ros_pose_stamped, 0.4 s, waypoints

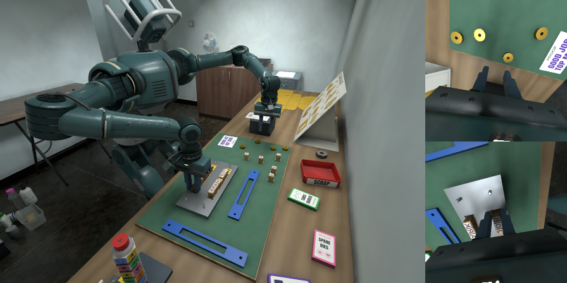R 408 -298 50, 0 0 -100, -100 0 0, 21. L 536 145 78, 0 0 -100, -100 -6 0, 33. Base. Camera 686 -713 511, -38 77 -51, 90 43 -2
right_pose: {position: {x: 0.4075, y: -0.2981, z: 0.0501}, orientation: {x: 0.706, y: -0.709, z: -0.002, w: 0.001}}
right_gripper: {position: 0.0209}
left_pose: {position: {x: 0.5362, y: 0.1446, z: 0.0780}, orientation: {x: 0.728, y: -0.685, z: 0.001, w: 0.002}}
left_gripper: {position: 0.0332}
base: {forward: 0.0000, left: 0.0000, turn_left: 0.000}

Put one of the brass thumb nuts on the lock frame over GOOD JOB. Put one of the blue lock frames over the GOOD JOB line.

right_pose: {position: {x: 0.4088, y: -0.2996, z: 0.0652}, orientation: {x: 0.712, y: -0.702, z: -0.002, w: 0.001}}
right_gripper: {position: 0.0463}
left_pose: {position: {x: 0.5760, y: 0.1015, z: 0.0733}, orientation: {x: 0.890, y: -0.456, z: 0.000, w: -0.002}}
left_gripper: {position: 0.0337}
base: {forward: 0.0001, left: -0.0002, turn_left: 0.000}
